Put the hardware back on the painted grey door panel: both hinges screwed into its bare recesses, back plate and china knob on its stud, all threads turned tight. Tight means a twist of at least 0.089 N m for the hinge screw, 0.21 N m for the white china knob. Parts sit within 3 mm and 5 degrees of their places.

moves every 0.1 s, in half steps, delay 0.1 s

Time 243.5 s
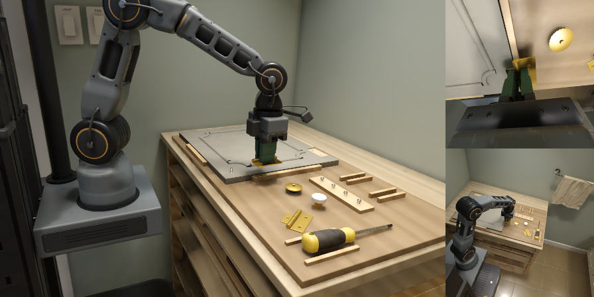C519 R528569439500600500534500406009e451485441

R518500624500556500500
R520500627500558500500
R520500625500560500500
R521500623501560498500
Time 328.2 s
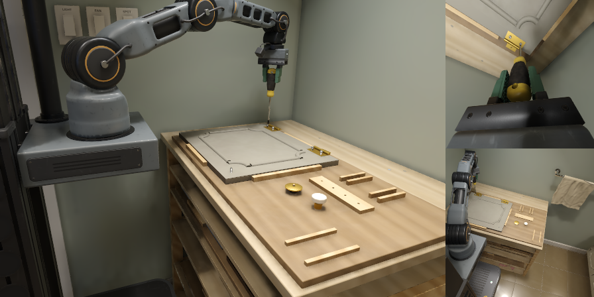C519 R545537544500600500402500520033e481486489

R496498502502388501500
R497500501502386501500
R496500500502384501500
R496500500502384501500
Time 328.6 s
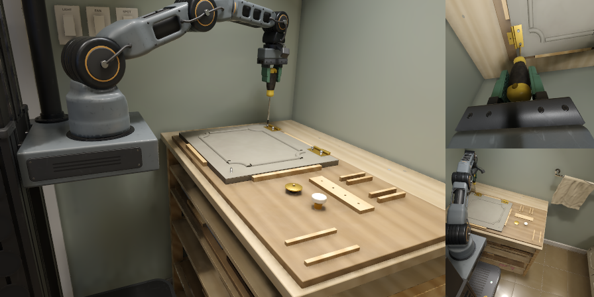C519 R544537544500600500421500439033e481485489

R496498500500384500500
R497498498500386500500
R498500499501386503500
R498500496501386503500
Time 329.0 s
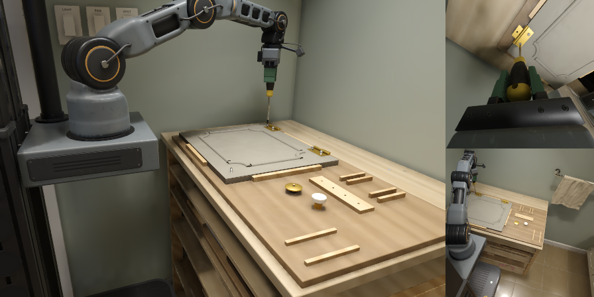C519 R544537544500600500496500400033e480484489

R498500496502384501500
R499498497502386501500
R500500496500386500500
R500500496500384500500
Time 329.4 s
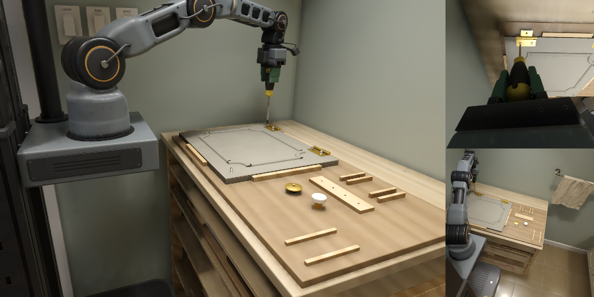C519 R544537543500600500573500432033e480483488

R500498496502384501500
R502498497502386501500
R504500498502384501500
R503500499500384500500
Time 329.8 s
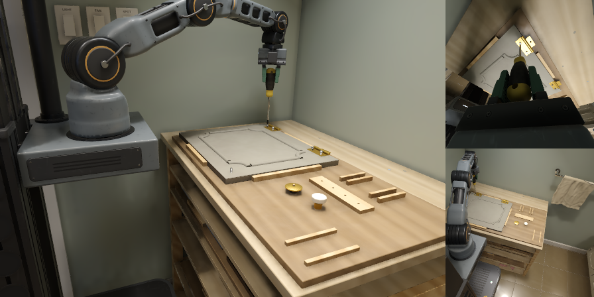C519 R544537543500600500599500514033e480482488

R503500499500386500500
R503500499502394501500
R501506498502434501500
R501510498500476500500
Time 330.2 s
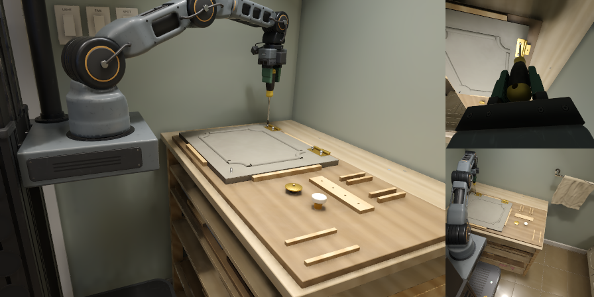C519 R544538542500600500566500575033e480483488

R500508500
hold
hold
R498502499498548499500
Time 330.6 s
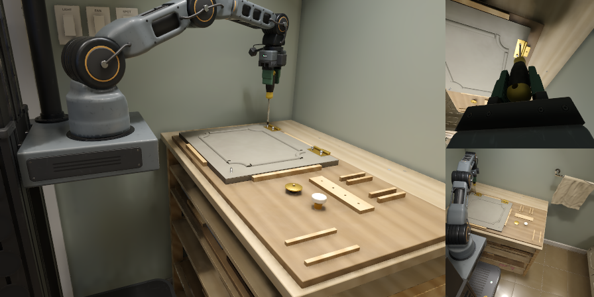C519 R544539543500600501565500576033e480483488

R498502499498596499500
R498502499498610499500
R497502501497612501500
R497502501497612501500
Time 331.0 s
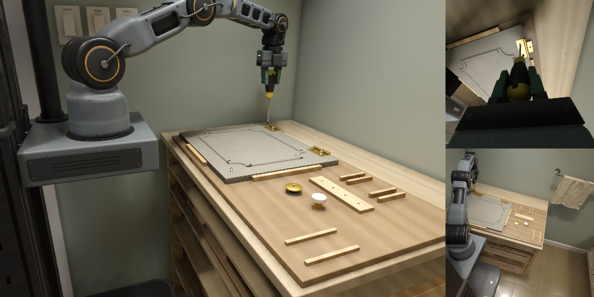C519 R544539543500600501600500508033e480482488

R497502501498612499500
R496502502498614499500
R498502503497612501500
R501502503497612501500
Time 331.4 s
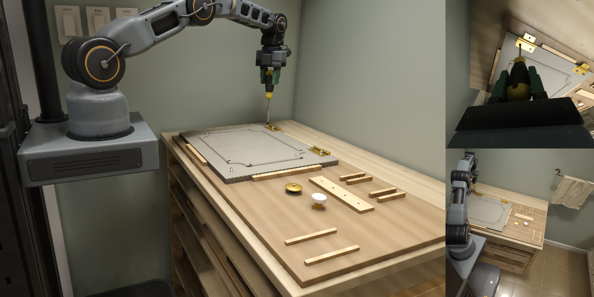C519 R543539543500600500572500431033e480483488

R501502503500614500500
R501502503500612500500
R501502503498610499500
R502502504498612499500
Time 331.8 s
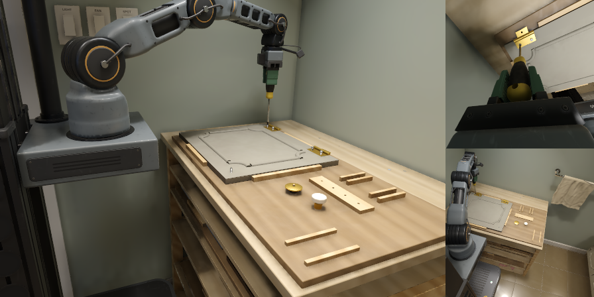C519 R544539544500600500494500400033e480484489

R503502502500612500500
R504502500500614500500
R503502499500612500500
R503502499498612499500
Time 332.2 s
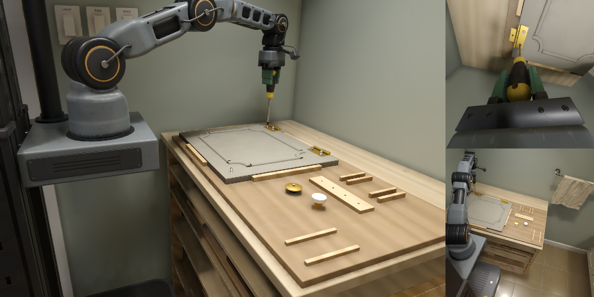C519 R544539544500600500421500439033e481486489

R503502499498612499500
R504502498498614499500
R504502498498614499500
R502502497499612497500
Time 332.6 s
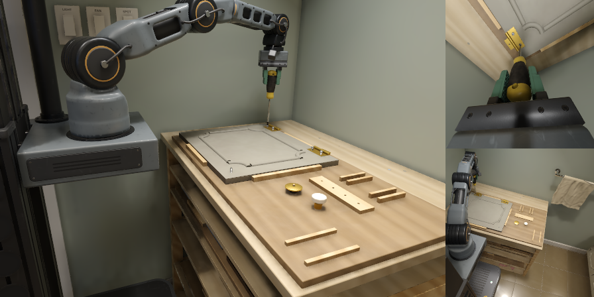C519 R545539544499600500402499520033e481487489

R502502497499604497500
R501496498498564499500
R503490499500516500500
R500490500500466500500
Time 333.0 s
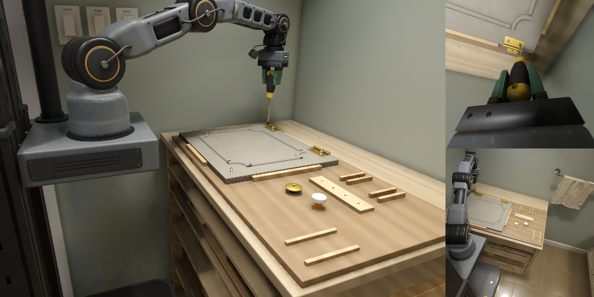C519 R545539544499600500422500563033e481486489

R499494502500426500500
R500498504500400500500
R498498503502390501500
R497498501502386501500
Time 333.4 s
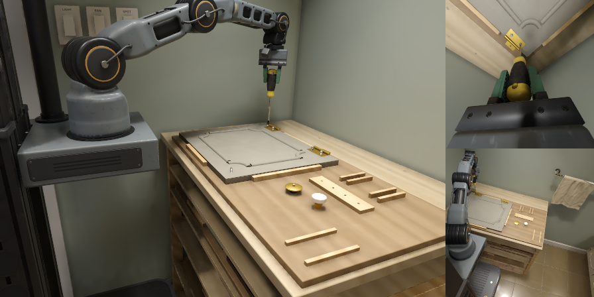C519 R545538544500600500400500500033e481486489

R497500501502384501500
R496500502502384501500
R494498501502386501500
R496498500502386501500
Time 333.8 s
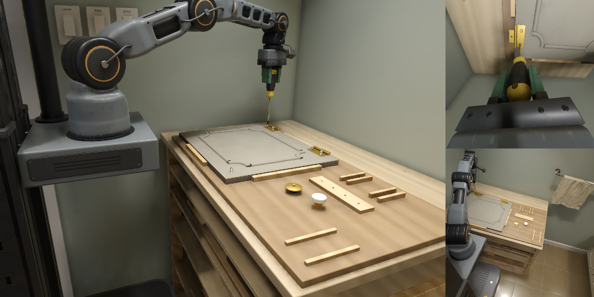C519 R544538544500600500436500423033e480485489

R497500498500386500500
R498500496500384500500
R498498496501384503500
R498498496501386503500
